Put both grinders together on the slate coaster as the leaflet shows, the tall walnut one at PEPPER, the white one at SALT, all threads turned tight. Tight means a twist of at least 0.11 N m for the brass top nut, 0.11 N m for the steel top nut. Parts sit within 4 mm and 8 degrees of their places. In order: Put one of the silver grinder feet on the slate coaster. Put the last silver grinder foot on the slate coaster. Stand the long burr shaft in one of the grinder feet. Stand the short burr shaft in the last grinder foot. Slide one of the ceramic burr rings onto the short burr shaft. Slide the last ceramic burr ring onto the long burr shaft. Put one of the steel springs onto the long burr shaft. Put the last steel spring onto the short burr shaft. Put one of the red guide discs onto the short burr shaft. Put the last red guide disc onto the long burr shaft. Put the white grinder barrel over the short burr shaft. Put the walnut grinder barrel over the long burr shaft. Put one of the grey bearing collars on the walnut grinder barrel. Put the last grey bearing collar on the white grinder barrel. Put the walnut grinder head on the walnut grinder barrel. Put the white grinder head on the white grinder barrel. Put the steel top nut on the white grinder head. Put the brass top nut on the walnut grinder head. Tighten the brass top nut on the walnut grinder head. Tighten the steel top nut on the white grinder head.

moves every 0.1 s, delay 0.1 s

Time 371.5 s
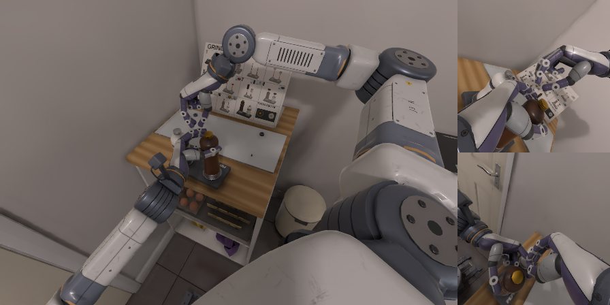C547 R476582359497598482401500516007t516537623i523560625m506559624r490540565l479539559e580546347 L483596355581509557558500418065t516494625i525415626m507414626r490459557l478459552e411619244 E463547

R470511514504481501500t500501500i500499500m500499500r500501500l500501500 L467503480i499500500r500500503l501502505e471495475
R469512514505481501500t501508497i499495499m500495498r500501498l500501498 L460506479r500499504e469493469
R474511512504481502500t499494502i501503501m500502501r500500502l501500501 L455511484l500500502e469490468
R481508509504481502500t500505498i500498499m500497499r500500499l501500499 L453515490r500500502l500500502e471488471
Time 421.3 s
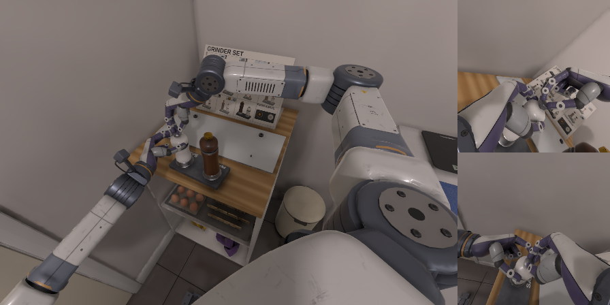C546 R456597370484597481419498559006t517538622i524558625m506560624r490543556l478542551e566556355 L455607369581509558558502418045t515485624i524427625m507423625r490457556l478458551e399610247 E463547

R501528501498521496500
R500528501498521497500
R501528501498520497500
R501528502498514497500
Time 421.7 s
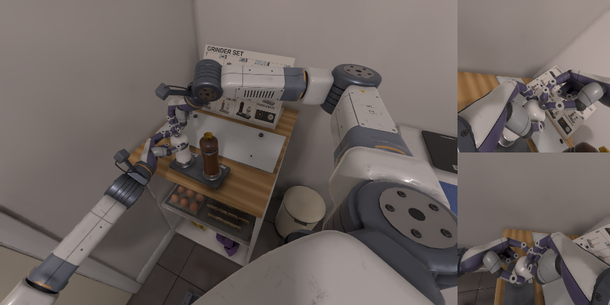C546 R457597370479597486441499581007t516538622i524558625m506561625r490543556l478542551e564556356 L455607369581509558558502418045t515485624i524427625m507423625r490457556l478458551e399610247 E463547

hold
hold
hold
R499514502498501495500t502519492i497489495m500488494r500500501l500499501
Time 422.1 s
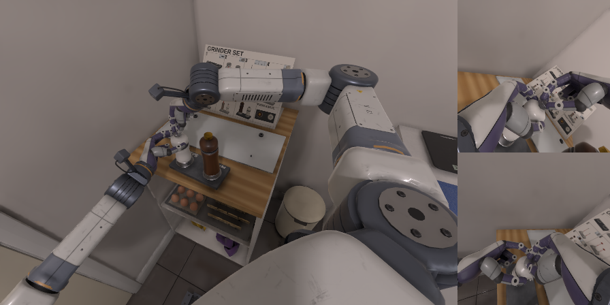C546 R457597370477597488451499587007t516538622i524558625m506561625r490543556l478542551e563556356 L455607369581509558558502418045t515485624i524427625m507423625r490457556l478458551e399610247 E463547

R499503502t500506498i499498499m500497498r500499502l501498503
R498500502499500496500t499491502i500508501m501506500r500498505l501498506e494494502
Rt499485503i501512501m501509501r500498508l501498507e497494501
Rt499483503i500513501m501510501
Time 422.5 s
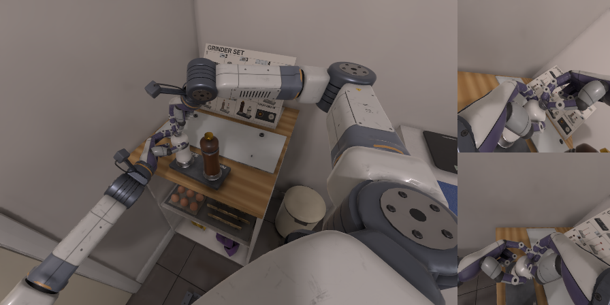C547 R457596369481597487451502587008t516538622i524560625m506562624r490542558l479540554e563554355 L456607368582509557557501418045t516486624i524428625m508424625r490457556l478458551e400610245 E463547

Rt499488501i500509500r500499505
Rt500497500i499502500m500502500r500500502l500500501
R499500501t500501500i500499500
R499492501i500498500m500499500
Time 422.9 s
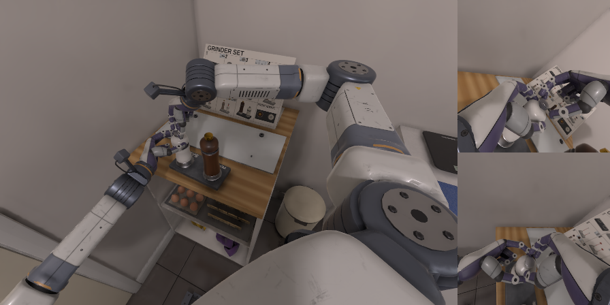C547 R457597369482597487451503587036t515521624i524573625m507571625r490540566l479539559e562554355 L456607368581509557557501418045t516486624i524428625m508424625r490457556l478458551e400610245 E463547

R500485501
R500488501
hold
hold
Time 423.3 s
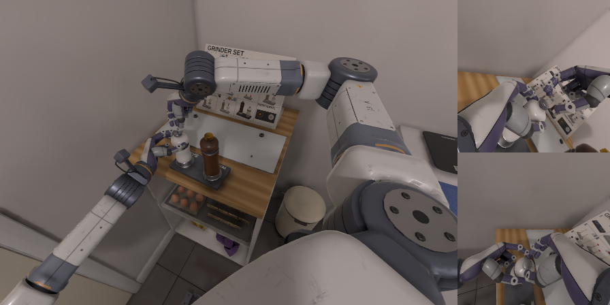C547 R457593369482597487451502587033t515523625i524571625m507570625r490540566l479539559e562553355 L456607368581509557557501418045t517486624i524428625m508424625r490457556l478458551e400610245 E463547

hold
hold
hold
R499501500
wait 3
R500489501t500496500i500504500m500504500 L499502500t500485498i498507499m499509498
